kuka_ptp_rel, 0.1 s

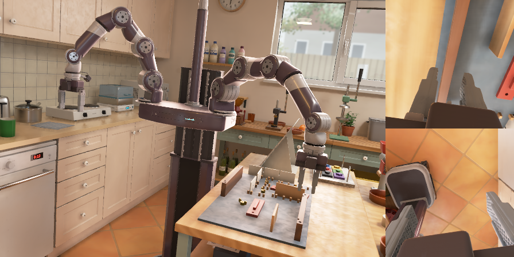R joints 43 18 14 110 0 38 -43, 323 -432 263, 0 0 -100, 0 -100 0, 94. L joints 54 52 22 61 0 45 -54, 361 594 131, 0 0 -100, 0 -100 0, 32. Torso joints 867. Base. Camera 1507 591 486, -92 -34 -18, -36 93 10

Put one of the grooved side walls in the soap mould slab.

R: PTP_REL {A1 -0.06, A2 0.06, A3 -0.01, A4 -0.06, A5 -0.03, A6 0.03, A7 0.08}
L: PTP_REL {A1 -0.06, A2 0.75, A3 0.03, A4 -0.41, A5 -0.02, A6 -0.35, A7 0.07}
